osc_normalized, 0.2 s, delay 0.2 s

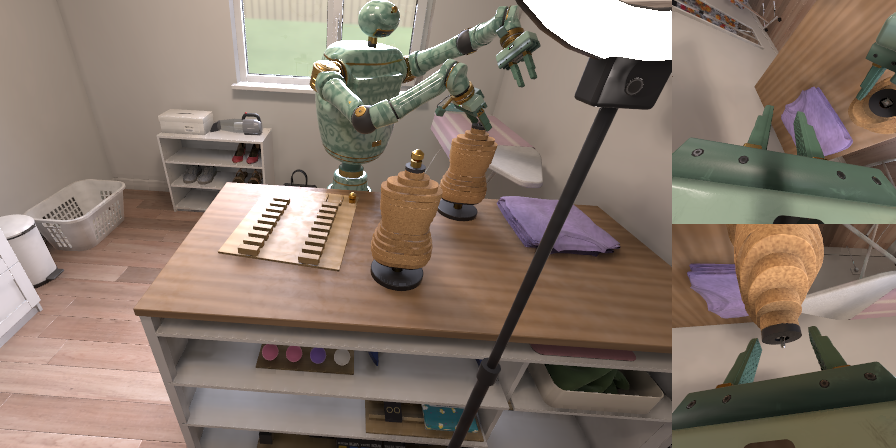R 610 -15 1136, 31 62 -72, -90 44 -1, 64. L 697 19 1286, 66 -27 -70, -71 7 -70, 29. Base. Camera 1149 -1145 1443, -62 57 -53, 66 75 5

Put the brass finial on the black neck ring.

[-0.039, -0.076, 0.149, 0.000, 0.000, 0.000, -0.16, 0.000, 0.000, 0.000, 0.000, 0.000, 0.000, 0.48, 0.000, 0.000, 0.000]
